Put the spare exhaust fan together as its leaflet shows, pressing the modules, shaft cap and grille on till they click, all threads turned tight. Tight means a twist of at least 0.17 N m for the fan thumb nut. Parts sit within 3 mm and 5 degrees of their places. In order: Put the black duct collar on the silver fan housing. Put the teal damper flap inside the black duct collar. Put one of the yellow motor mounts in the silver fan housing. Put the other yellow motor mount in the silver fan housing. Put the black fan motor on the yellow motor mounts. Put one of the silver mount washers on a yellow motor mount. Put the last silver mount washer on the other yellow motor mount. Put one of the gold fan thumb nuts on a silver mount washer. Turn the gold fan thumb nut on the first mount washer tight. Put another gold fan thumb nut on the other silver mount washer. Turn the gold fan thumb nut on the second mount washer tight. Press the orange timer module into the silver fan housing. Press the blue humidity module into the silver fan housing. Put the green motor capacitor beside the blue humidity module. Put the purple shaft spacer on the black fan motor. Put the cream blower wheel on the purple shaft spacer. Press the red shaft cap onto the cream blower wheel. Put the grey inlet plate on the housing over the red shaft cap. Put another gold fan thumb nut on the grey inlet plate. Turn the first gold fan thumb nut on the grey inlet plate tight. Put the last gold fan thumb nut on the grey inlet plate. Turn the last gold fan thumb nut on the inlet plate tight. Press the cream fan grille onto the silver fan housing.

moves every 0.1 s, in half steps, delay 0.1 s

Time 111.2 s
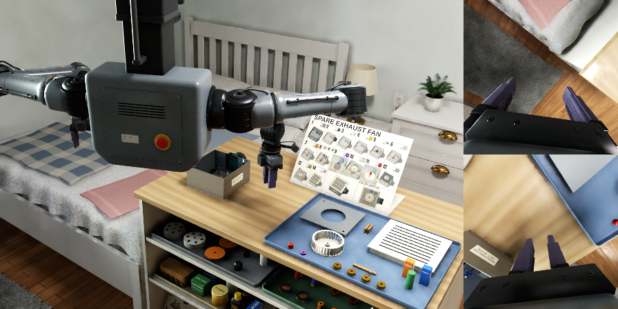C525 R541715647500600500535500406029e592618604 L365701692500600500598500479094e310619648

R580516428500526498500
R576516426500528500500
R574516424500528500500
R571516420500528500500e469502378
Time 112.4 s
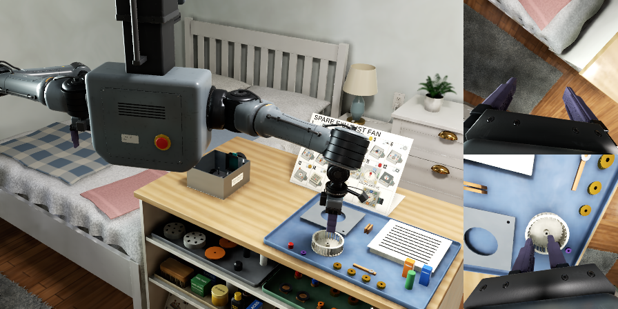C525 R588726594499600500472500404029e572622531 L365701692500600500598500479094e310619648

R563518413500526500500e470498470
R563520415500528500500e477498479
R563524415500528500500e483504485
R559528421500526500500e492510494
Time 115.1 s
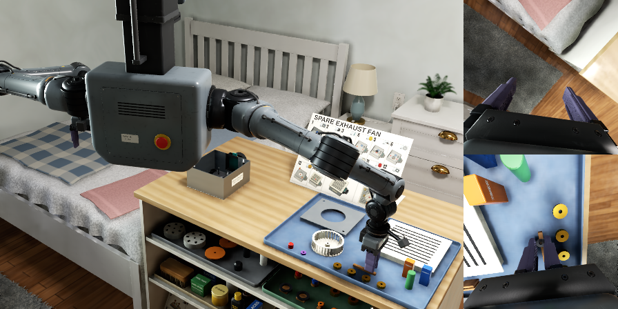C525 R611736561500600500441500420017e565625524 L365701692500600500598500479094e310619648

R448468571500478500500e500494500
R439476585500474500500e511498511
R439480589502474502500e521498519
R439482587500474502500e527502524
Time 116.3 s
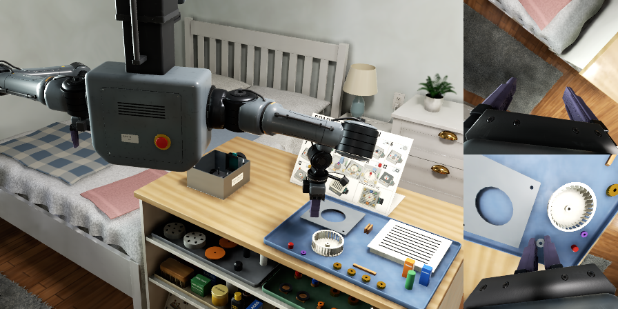C525 R573723616501600500494500400017e583624548 L365701692500600500598500479094e310619648

R437486587500474502500
R435486586500474500500
R433484586500474500500
R435484584502474500500
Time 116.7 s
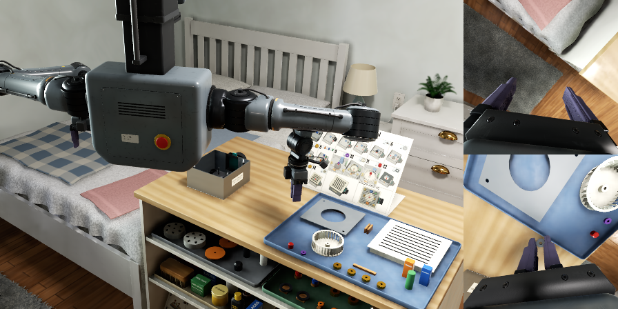C525 R557719637501600500517499401017e593623581 L365701692500600500598500479094e310619648

R437486585500474502500
R435486584500474502500e489486626
R435484586500474500500e477482625
R435484584500474500500e469486616
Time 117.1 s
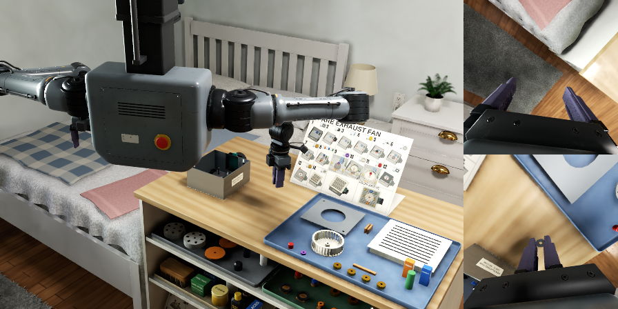C525 R545716654500600500534500406017e592621602 L365701692500600500598500479094e310619648

R433486582500474500500e458488612
R433486584502474500500
R435484586502474500500e449478595
R435486584500474500500e441468593
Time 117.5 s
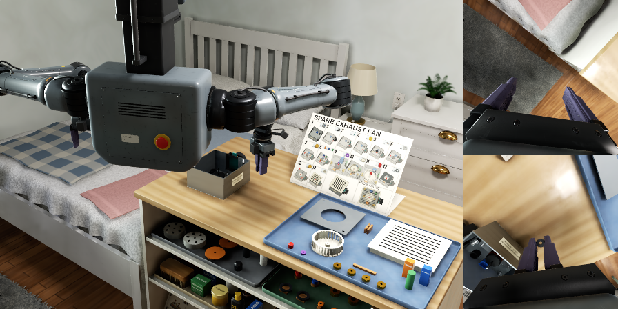C525 R528712675500600500554500416017e581617632 L365701692500600500598500479094e310619648

R435488584500472500500e431474588
R435492584500472500500
R435494584500474500500
R435496584502474500500
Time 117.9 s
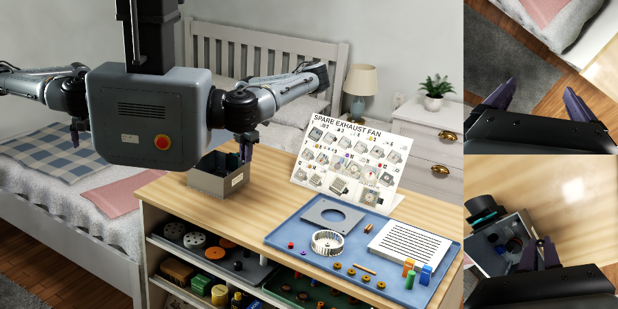C525 R516711692501600499568499427017e569613647 L365701692500600500598500479094e310619648

R435502582502474500500
R444512571502478500500
R455524558500484500500
R472544536500488500500
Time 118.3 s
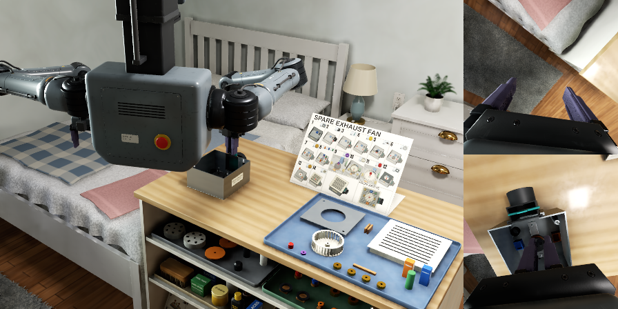C525 R503712709501600500580500440017e552614660 L365701692500600500598500479094e310619648

R485562519
R496572508502498500500
R500574502
R502562500
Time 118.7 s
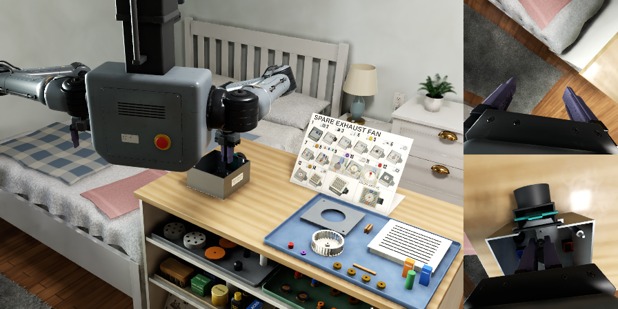C525 R500726713501600500583499444017e544622665 L365701692500600500598500479094e310619648

R500542500
R500522500
R502506500
hold
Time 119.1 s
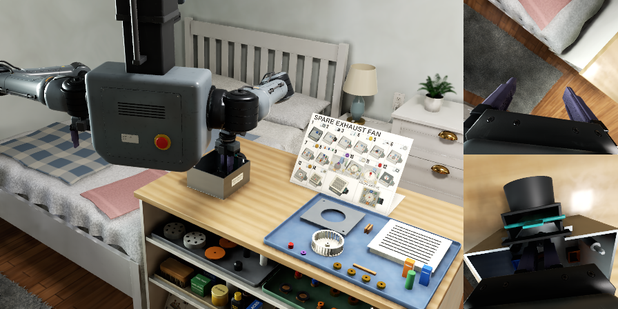C525 R500734713501600500583500444017e542628665 L365701692500600500598500479094e310619648

hold
R500502500
hold
R500504500
R500506500
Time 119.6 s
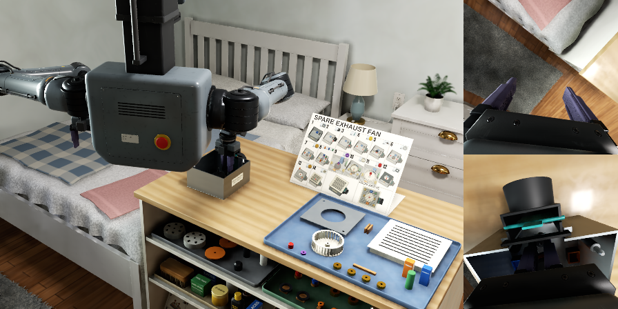C525 R500734713501600500583500444017e542628665 L365701692500600500598500479094e310619648

R500508500
R500508500
R502508500
R502506500
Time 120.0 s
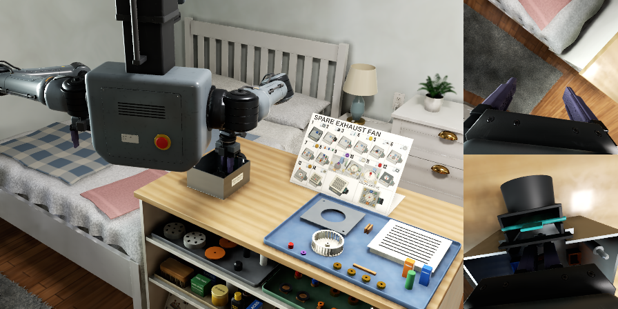C525 R500736713501600500583500444017e542629665 L365701692500600500598500479094e310619648

R500504502
hold
hold
R500504500
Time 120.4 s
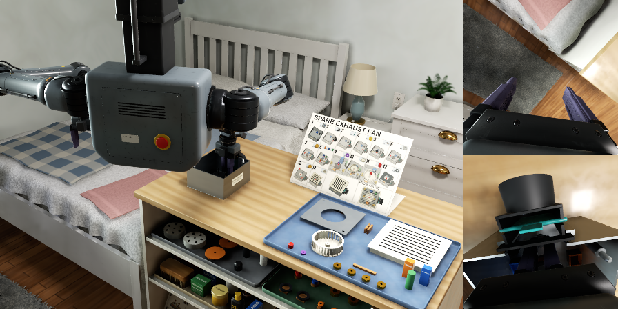C525 R500736713500600500583500444017e542629665 L365701692500600500598500479094e310619648

R500506500
R502508500
R502508502
R502508502
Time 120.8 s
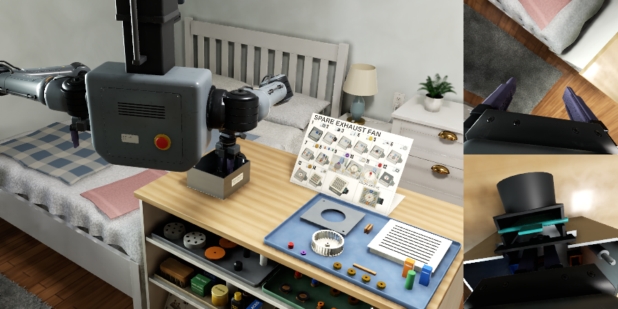C525 R500737713500600500583500444017e542630665 L365701692500600500598500479094e310619648

R502506500
hold
hold
hold
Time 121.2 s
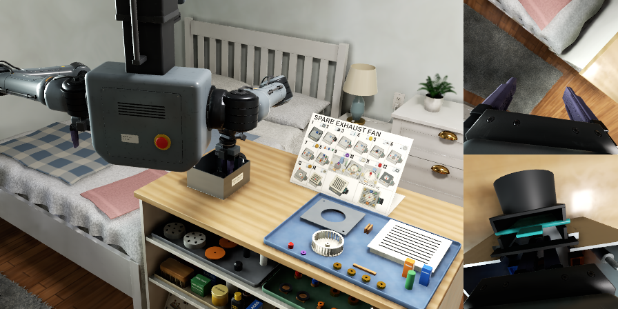C525 R500739713500600500583500444017e541631665 L365701692500600500598500479094e310619648

R500500502500500500510
R500500502500500500508
hold
hold
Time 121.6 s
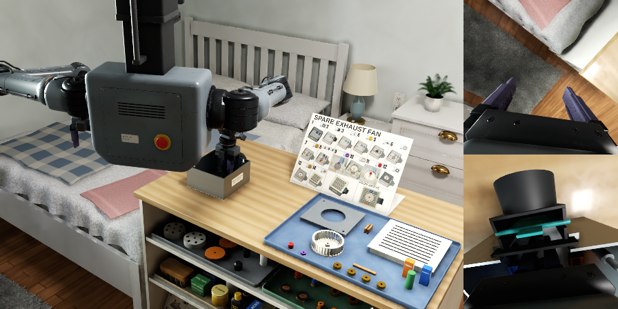C525 R500739713500600500583500444017e541631665 L365701692500600500598500479094e310619648

hold
hold
hold
hold
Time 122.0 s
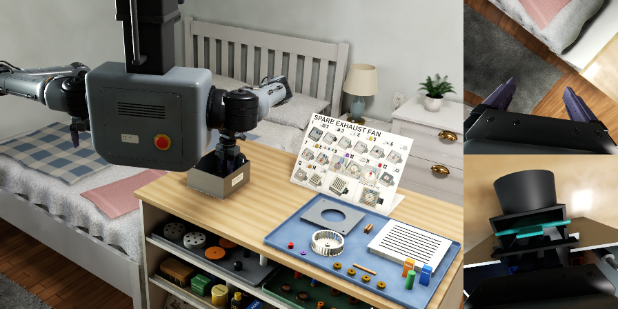C525 R500739713500600500583500444024e541631665 L365701692500600500598500479094e310619648

hold
R500500498
hold
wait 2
R500488500
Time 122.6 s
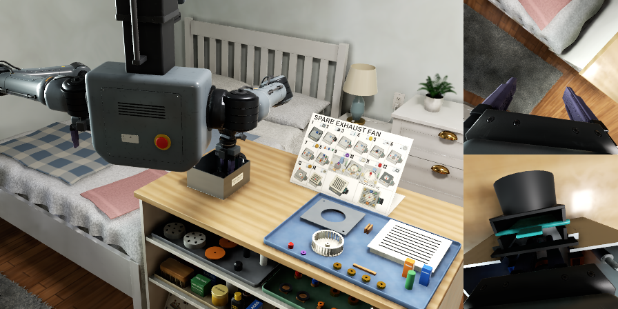C525 R500739713500600500583500444025e541631665 L365701692500600500598500479094e310619648

R500472500
R500448500
R500428500
R502418500
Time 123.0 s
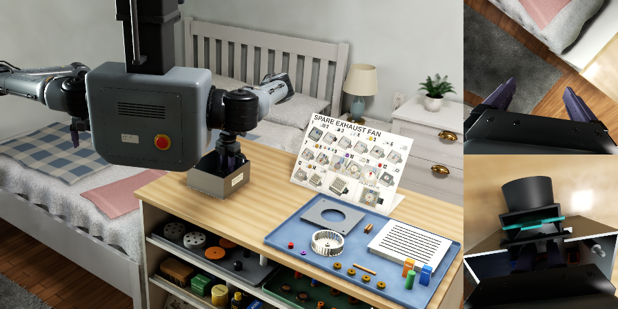C525 R500732713500600500583500444025e543627665 L365701692500600500598500479094e310619648

R504418496
R513430483
R526446465498498500509
R541466448498496500500e558472465
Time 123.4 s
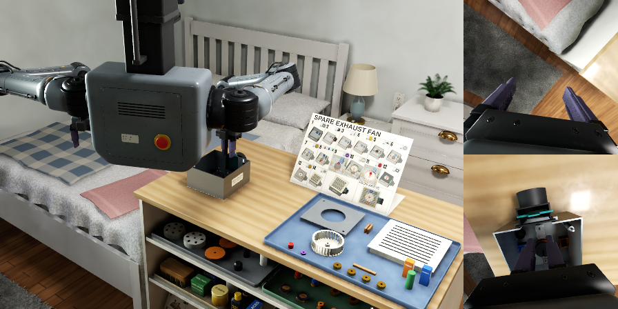C525 R502714710500600501583500444025e551616661 L365701692500600500598500479094e310619648

R552484433500494500500e565480456
R559496421500494500500
R563500415498494500500
R565504416498494500500
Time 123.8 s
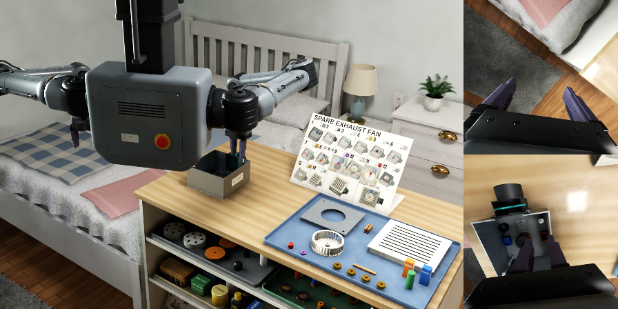C525 R512710697500600501585500447034e563613652 L365701692500600500598500479094e310618648

R563508417500494500500
R563510417500494500500
R563512417498496500500
R563516417498496500500
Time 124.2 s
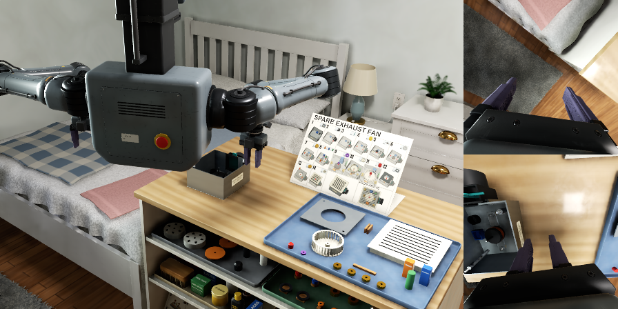C525 R528712676500600501587500451034e581615631 L365701692500600500598500479094e310618648

R563516417500494500500e545506408
R563516415500494500500
R563514417500494500500
R563514417498494500500
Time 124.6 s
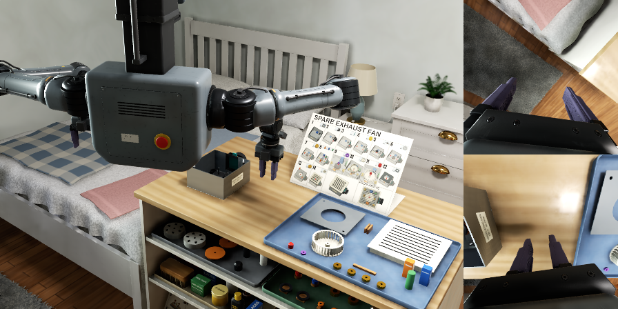C525 R540715660500600501589500454034e589616614 L365701692500600500598500479094e310618648

R563514417498494500500
R563516415500494500500
R561516415500494500500
R559516415500494500500
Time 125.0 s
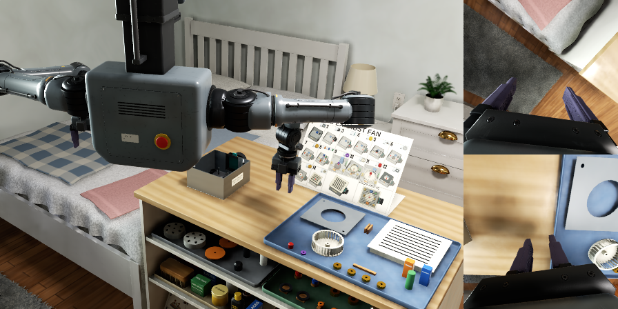C525 R555718639500600500591500459034e593622579 L365701692500600500598500479094e310618648

R555514415500494500500
R553514411500494498500e467504380
R549516409498494498500
R547514407
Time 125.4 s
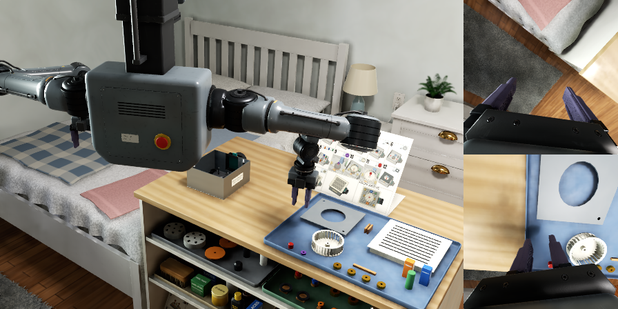C525 R565721622500600500593500463034e588624558 L365701692500600500598500479094e310619648

R545514408500496500500
R539516404500494500500e437492402
R536514402500492500500e433490412
R535514404500494500500e436484424
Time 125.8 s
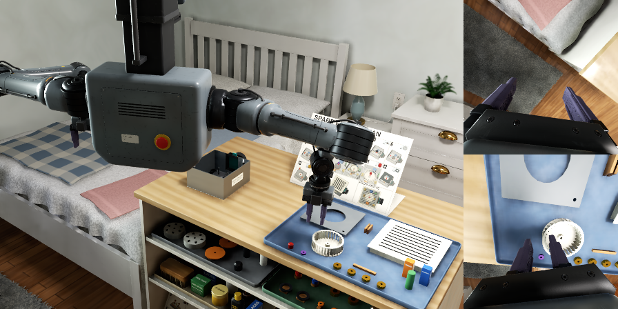C525 R575724601500600500594500467034e576622536 L365701692500600500598500479094e310619648

R536514402500494500500e436482434
R534516402500494500500e439480444
R531518406500494500500e460458468
R528532421e492452498
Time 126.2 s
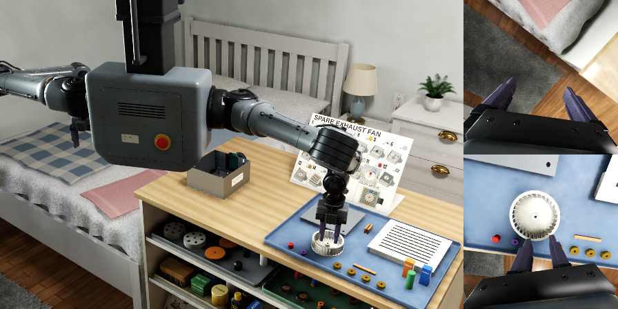C525 R582728579500600500596500471034e562618521 L365701692500600500598500479094e310619648

R523544443500496498500e508472508
R512530471
hold
hold
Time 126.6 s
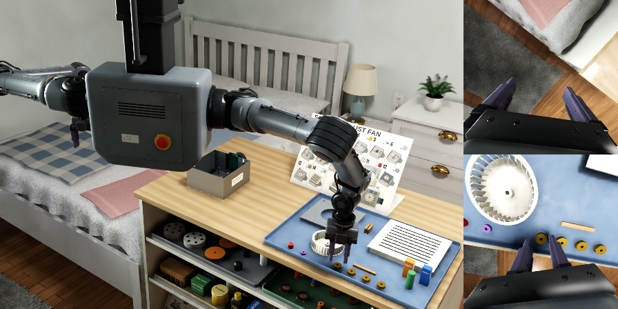C525 R587735566500600500597500474034e561612521 L365701692500600500598500479094e310619648

hold
R500512500
R500524502
R500528502
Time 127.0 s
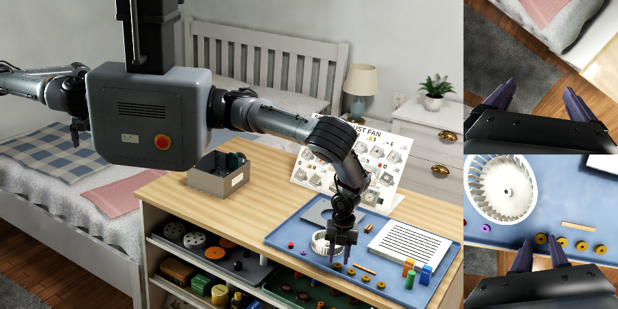C525 R587737566500600500597500474034e562613522 L365701692500600500598500479094e310619648

R500526502
R500516500
R500504500
hold
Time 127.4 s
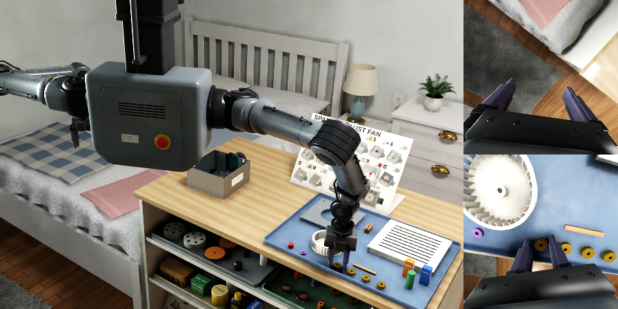C525 R587741566500600500597500474034e564615523 L365701692500600500598500479094e310619648

R500500500500500500466
R500500500
hold
hold
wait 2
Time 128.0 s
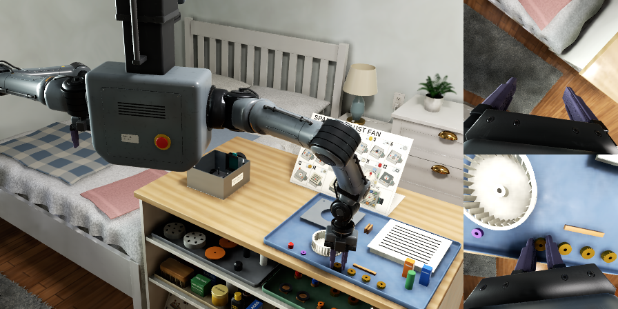C525 R587741566500600500597500474023e564615523 L365701692500600500598500479094e310619648

hold
hold
R500472502e488488491
R498446508e481476487
R484440535e494476498
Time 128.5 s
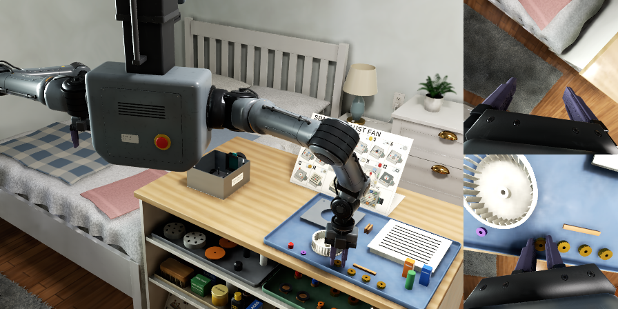C525 R587737567500600500597500474022e563614523 L365701692500600500598500479094e310619648

R470448568500498502500e515490515
R461464592e534504530
R458478600500498500500e548516543
R458484600e559524559
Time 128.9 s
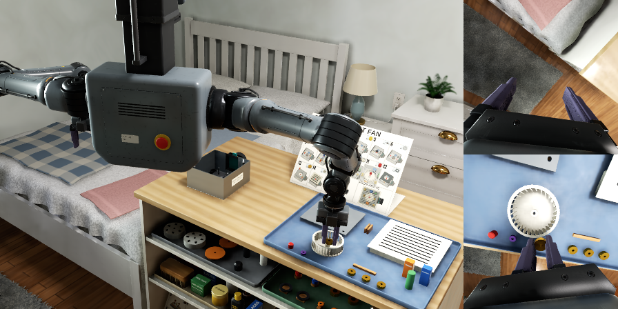C525 R580727582500600500597500475022e565611525 L365701692500600500598500479094e310619648

R456486602e562526570
R458484604e563526582
R456484600500498500500e561524592
R456484600e556524601
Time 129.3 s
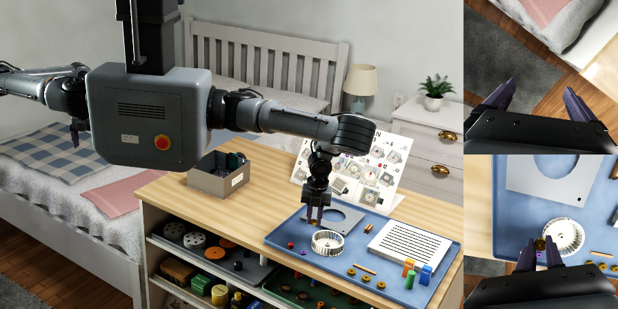C525 R571724605500600500597500475022e578616539 L365701692500600500598500479094e310619648

R452484597
R447484593500498502500
R443484589
R437484583
